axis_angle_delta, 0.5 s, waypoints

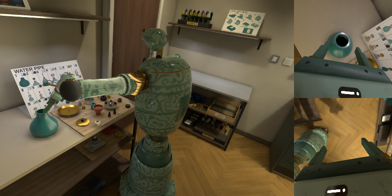R 192 -568 175, 0 0 -100, 0 -100 0, 110. L 504 484 168, 40 45 -80, 75 -66 1, 80. Base. Camera -384 918 716, 44 -78 -44, -83 -54 13

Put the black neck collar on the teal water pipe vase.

right position: 0.0 0.0 0.0
left position: 1.7 -18.4 -2.3; rotation: -0.31 0.42 -0.85 24.8; gripper: 6.8
base: 0.0 0.0 0.0
